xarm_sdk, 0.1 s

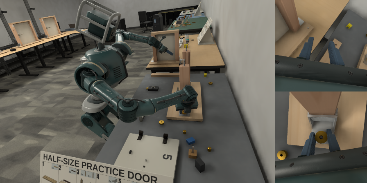R 520 -102 787, -14 49 -86, 96 28 0, 28. L 373 553 935, 70 31 -64, 41 -91 1, 38. Base. Camera 568 -900 1378, -32 82 -48, 95 29 -14
right.set_servo_cartesian([520.0, -102.0, 787.1, -179.7, -30.5, 106.0])
right.set_gripper_position(219)
left.set_servo_cartesian([373.4, 552.8, 935.0, 179.4, -49.9, 24.9])
left.set_gripper_position(290)
base.move(0.0, 0.0, 0.0)

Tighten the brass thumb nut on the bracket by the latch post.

right.set_servo_cartesian([520.5, -101.9, 785.1, -179.1, -30.4, 80.7])
right.set_gripper_position(152)
left.set_servo_cartesian([374.0, 553.0, 934.7, 179.4, -49.8, 24.9])
